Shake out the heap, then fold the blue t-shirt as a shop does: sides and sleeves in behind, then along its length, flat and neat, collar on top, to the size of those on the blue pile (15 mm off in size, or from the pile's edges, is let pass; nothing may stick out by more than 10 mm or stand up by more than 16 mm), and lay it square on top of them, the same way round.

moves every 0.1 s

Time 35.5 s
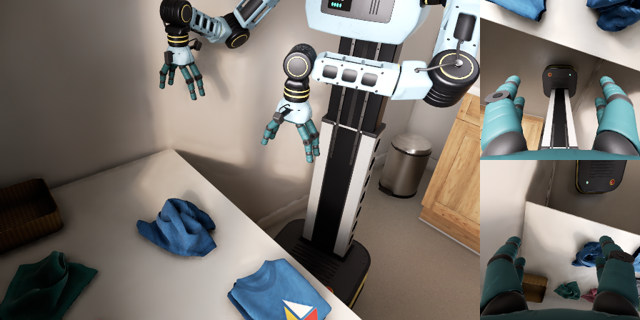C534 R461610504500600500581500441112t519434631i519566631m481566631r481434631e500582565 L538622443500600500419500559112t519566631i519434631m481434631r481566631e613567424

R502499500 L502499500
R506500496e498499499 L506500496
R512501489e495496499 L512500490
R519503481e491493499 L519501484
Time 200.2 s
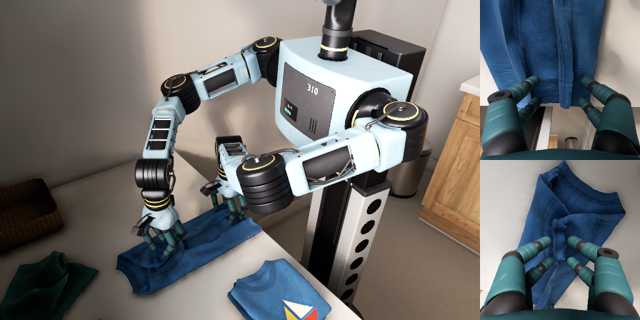C534 R459674406502600499410502543022t518480631i519519631m481519631r481481631e465605481 L499682447500600500439500580059t518538631i519463631m481462631r481538631e518602377

R490499506498500497500t500503499i500495499m500496499r500504499
R490501506498500497500t500510497i500486495m500486495r500514495
R491502505498500496500t500498501i500502502m500502502r500498502
R491504505499500496500t500506498i500491497m500492497r500508497
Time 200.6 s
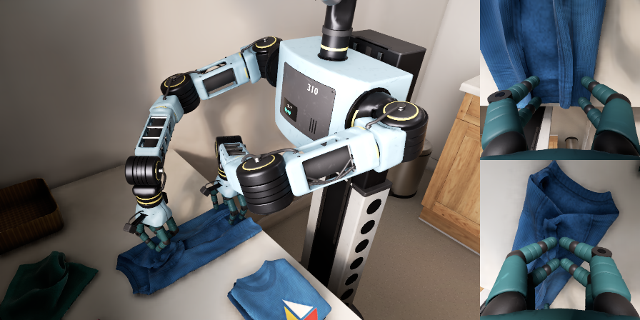C534 R455675408507600496410508543003t518488629i519507628m481508628r481492628e465606484 L499682447500600500439500580059t518538631i519463631m481462631r481538631e518602377

R492505505499500496500t500495503i500509504m500508504r500491504
R493507504498500496500
R494508504498500497500m500508503r500492503
R496509503498500497500
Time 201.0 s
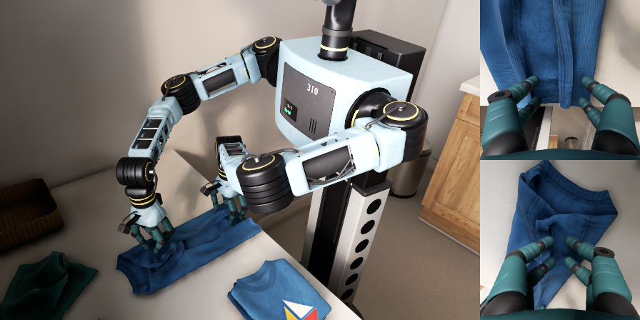C534 R453677409511599494411513543014t518484631i519514631m481515631r481485631e465607485 L499682447500600500439500580059t518538631i519463631m481462631r481538631e518602377

R497510502498500497500
R498510501498500497500
R499511501499500497500i500501500
R500510501499500497500
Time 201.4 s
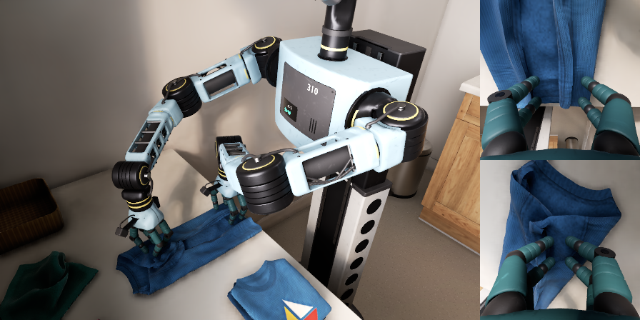C534 R452681410515599493411517543016t518484631i519516631m481516631r481484631e465609485 L499682447500600500439500580059t518538631i519463631m481462631r481538631e518602377

R500509501
R501506500
hold
hold
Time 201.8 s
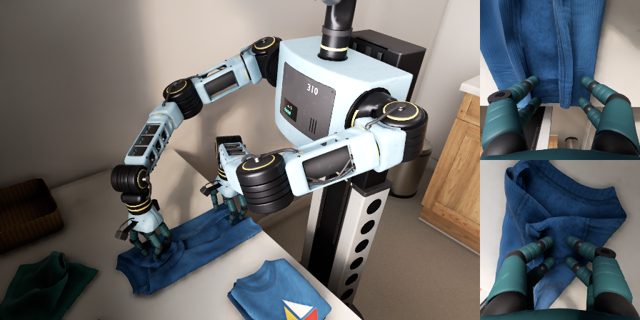C534 R452683409517598492411518543016t518484631i519516631m481516631r481484631e466610484 L499682447500600500439500580059t518538631i519463631m481462631r481538631e518602377

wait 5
R501500501499500500500
R501501501
hold
hold
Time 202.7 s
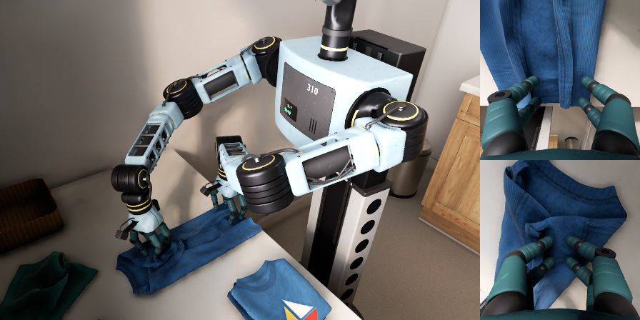C534 R452683410517598491411519543016t518484631i519516631m481516631r481484631e466610485 L499682447500600500439500580059t518538631i519463631m481462631r481538631e518602377

hold
R501500500
R502501499t500497500i500503500m500504500r500497500
R503500499501500501500
R504500498502500502500t500495500i500505500m500507500r500495500
R505500498502500503500m500507501
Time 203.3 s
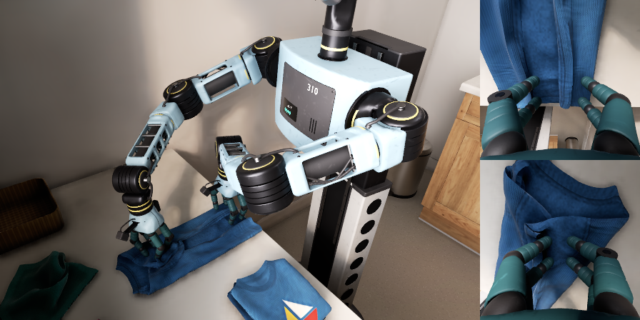C534 R452684409516598492411518543022t518480631i519518631m481519630r481481631e466610484 L499682447500600500439500580059t518538631i519463631m481462631r481538631e518602377

R505500498502500504500t500495500i500506500m500510501r500494500
R505500498m500509501
R505500498501500503500t500495500i500507500m500511500r500494500
R506500498501500502500
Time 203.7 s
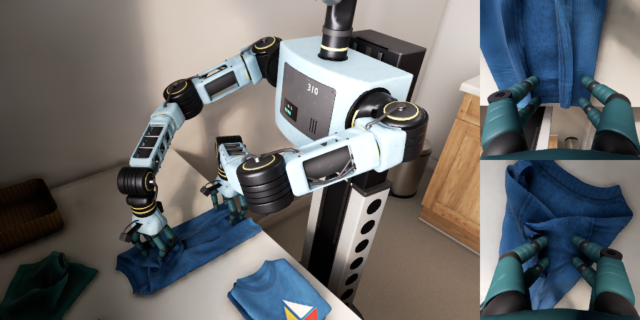C534 R453684409512599494411514543033t518475631i519524631m481527631r481476631e466610484 L499682447500600500439500580059t518538631i519463631m481462631r481538631e518602377

R505500498501500502500t500495500i500506500m500510500r500494500
R505500498501499502500i500506500
R505500498501500502500t500495500i500508500m500509500r500494500
R505500498501500502500t500496500i500507500
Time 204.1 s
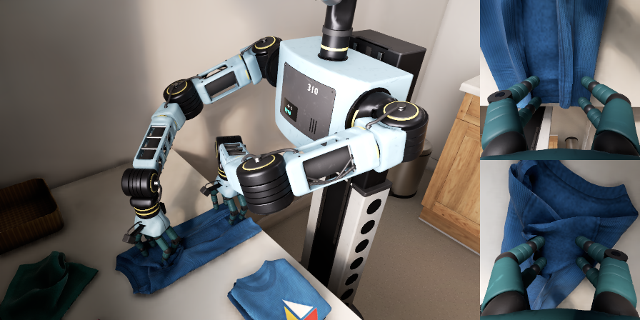C534 R455684408510599495410511543045t518470631i519531631m481534631r481470631e466610483 L499682447500600500439500580059t518538631i519463631m481462631r481538631e518602377

R505500499t500494500i500509500m500508500r500494500
R505500499r500495500
R505500499500500501500t500494500i500508500m500508500r500494500
R505501498t500496500i500507500m500506500
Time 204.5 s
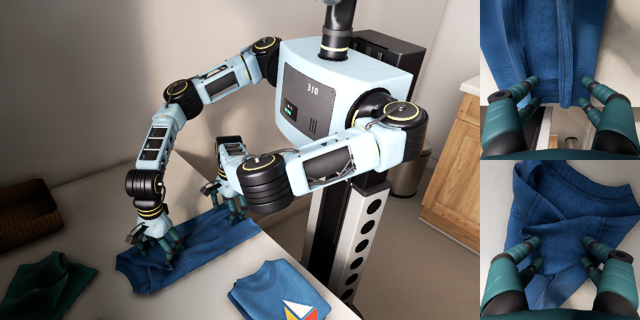C534 R456684408508600496410509543059t518464631i519539631m481541631r481464631e467610482 L499682447500600500439500580059t518538631i519463631m481462631r481538631e518602377

R505501498501500502500t500495500i500508499m500507500r500494500
R505500498
R504500498t500495500i500507499m500507500r500494500
R504500498t500496500i500505500
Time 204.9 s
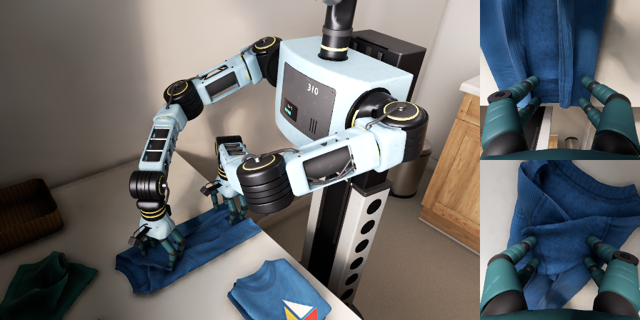C534 R457684407507600497410507543071t518459631i519546630m481546631r481459631e467610481 L499682447500600500439500580059t518538631i519463631m481462631r481538631e518602377

R504501499i500500501
R504500499i500497501m500502500
Ri500496501m500501500
Ri500496500m500499500
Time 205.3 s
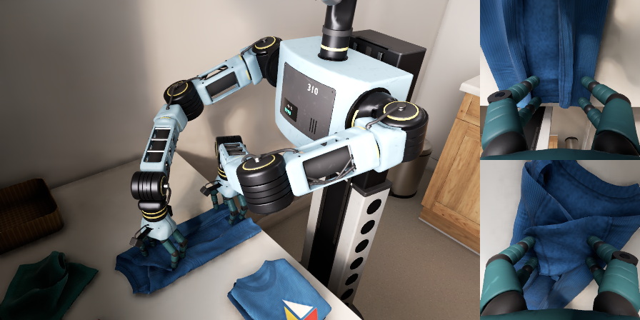C534 R458684406507600497410507543074t518456631i519547631m481549631r481456631e467610481 L499682447500600500439500580059t518538631i519463631m481462631r481538631e518602377

Ri500496500m500498500
Ri500496500m500497500
Rm500497500
Rm500496501
R501501500m500496501
Li500501500m500501500r500499500
Rm500497500 L501500499t500499500
Rm500497500 L502500498499500500500t500498500i500502500m500502500r500498500
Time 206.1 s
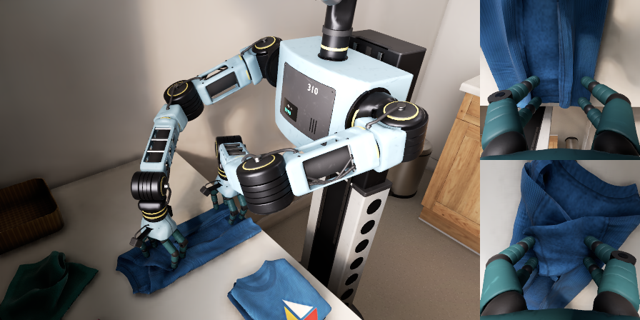C534 R458684406506600497410507543071t518456631i519543631m481545631r481456631e467610481 L499682447500600500439500580059t518538631i519463631m481463631r481537631e518602377

Ri500500501 L503500497t500496500i500506500m500506500r500494500
Rm500497501 L504500496498500499500t500498500i500502500m500502500r500498500
L504499496498500498500t500495499i500507499m500507499r500493499
L504499496497500498500t500497500i500501500m500502500r500498500
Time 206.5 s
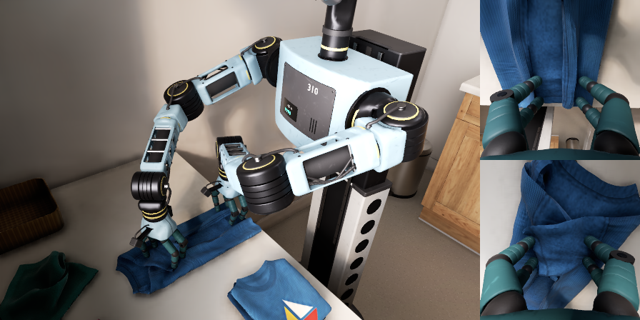C534 R458684406506600497410507543071t518456631i519543632m481544631r481456631e467610481 L500683446501600498440502580051t518534631i519467631m481467631r481533631e518602377

Rm500497500 L504499496497500498500t500497500i500505500m500505500r500495500
Ri500501500 L504499495497500498500t500498500i500501500m500501500r500499500
L505499495497500498500t500497499i500505499m500505499r500495499
Ri500501499 L505499495497500498500t500493499i500511498m500510498r500489498
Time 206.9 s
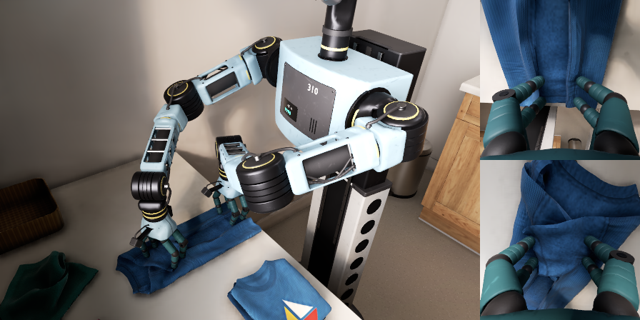C534 R458684406506600497410507543071t518456631i519543632m481543631r481456631e467610481 L501682444504600495440506579045t518531631i519470631m481470631r481530631e518601378

L505499495497500498500t500489498i500517496m500517496r500483496
L505500495497500498500t500487497i500518495m500518495r500482495
Rm500499500 L505500495497500498500t500491498i500511497m500511497r500489497
Ri500501500 L505500495498500498500t500496500i500504500m500504500r500496500
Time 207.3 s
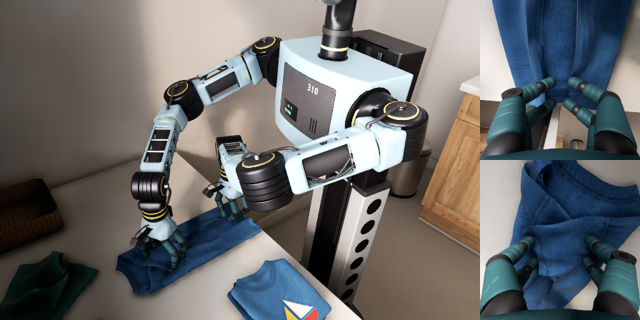C534 R458684406506600497410507543071t518456631i519544631m481543631r481456631e467610481 L503682442506599491440511579013t518517628i519488627m481488626r481512627e518601378

L504499495498500498500t500501501i500498502m500498502r500502502
L504499495498500498500t500505502i500492503m500492503r500508503
Ri500501500 L503499496498500498500t500508502i500488503m500488503r500513503
Rm500500501 L503500497498500498500i500489503m500489503
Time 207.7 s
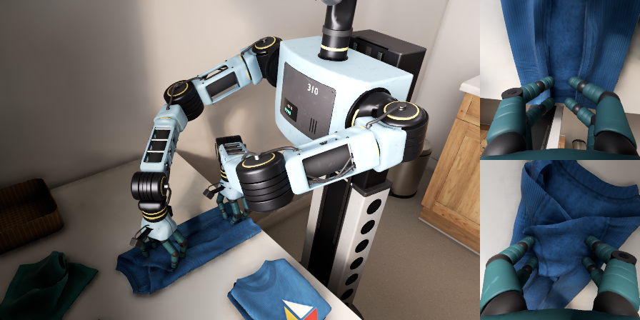C534 R458684406506600497410507543072t518456631i519544631m481543631r481456631e467610481 L504682441508599489440514579019t518520630i519485629m481484629r481515629e518601378

R501501500 L502500498t500504501r500508502
L502500499499500500500i500496501
hold
hold
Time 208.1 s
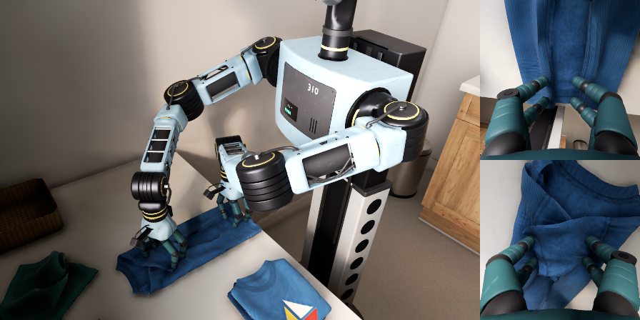C534 R458684406506600497410507543072t518456631i519544631m481544631r481456631e467610481 L505682440509599488440516579033t518525631i519476631m481476631r481525631e518601378

hold
hold
R501498501m500500499 L501496500
R501494501 L501493500t500503500i500497500m500496500r500503500
R501490500i500501501 L501489500
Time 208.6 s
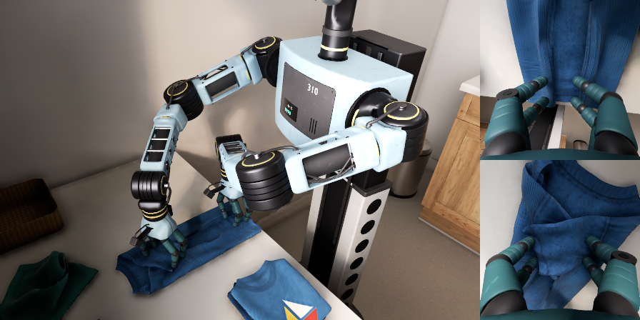C534 R458683406507600497410507543072t518456631i519544631m481544631r481456631e467610481 L505681440509599488440515579036t518527631i519474631m481474631r481526631e518600378

R501487500i500499500m500499500r500501500 L501487499t500505500i500494500m500494500r500506500
R500488501500503500500t500508500i500487500m500487500r500513500 L501488495500497500500t500514500i500485500m500486500r500514500
R498490502500507500500t500516498i500475497m500475497r500525497 L502490489500494500500
R496492503501511500500t500522497i500468494m500468494r500532494 L501492484500491501500
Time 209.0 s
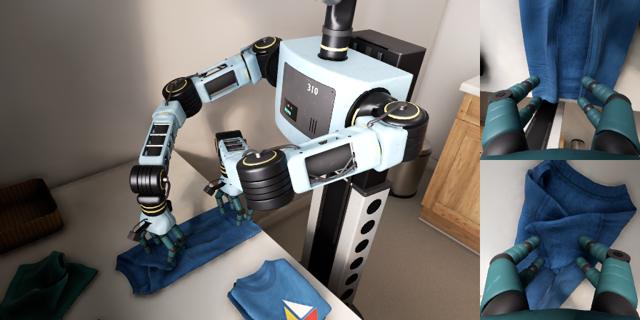C534 R458680407506600497412507547045t518468630i519528630m481527630r481472630e466608482 L505677438510599488437515576062t518539631i519461631m481462631r481538631e518598376

R495493503501513500500t500495500i500508500m500508500r500492500 L501492481501490501500
R495492504501515500500i500518502m500519502 L500491479501489501500
R495492504501516500500 L500491478501488501500
R494491504501517500500 L499491477500487501500
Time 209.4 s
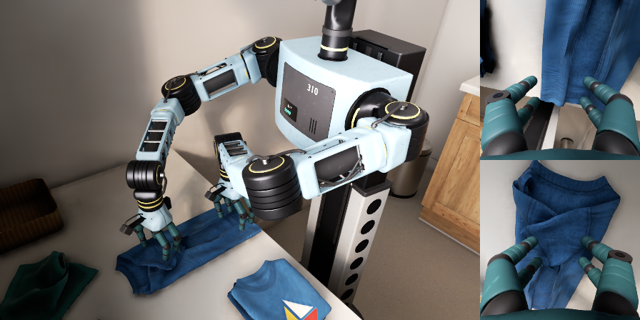C534 R456678408506600497420507560061t518460631i519538631m481537631r481463631e465607484 L504675432510599490429514569066t518541631i519459631m481459631r481540631e520596368

R493492504501518500500 L498491476500486501500
R493491504501519499500 L496490475500486501500
R493492503501519499500 L495490474501485502500
R492491503501520499500 L494491474501484502500
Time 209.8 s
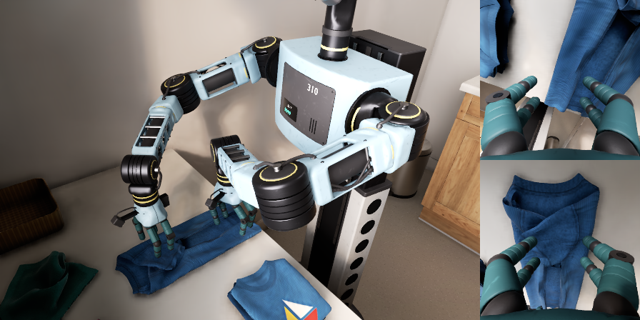C534 R453675409506600496437507578065t518459631i519541631m481541631r481460631e465606485 L503671423509599493417511554066t518541631i519459631m481459631r481540631e524594360

R492492503501521500500 L493491473500483502500
R492491503501522500500 L491492473500483501500
R491492503501523500500 L489492473500483501500
R491492502501523500500 L488492474501482502500
